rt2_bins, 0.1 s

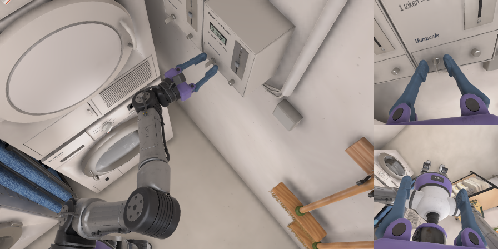R 304 52 133, 0 0 -100, 0 -100 0, 100. L 352 713 28, 71 71 -3, 71 -71 0, 34. Camera 382 217 942, -7 32 -94, 99 12 -3

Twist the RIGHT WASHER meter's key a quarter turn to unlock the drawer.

0 128 128 128 128 128 128 0 128 128 128 128 128 128 254
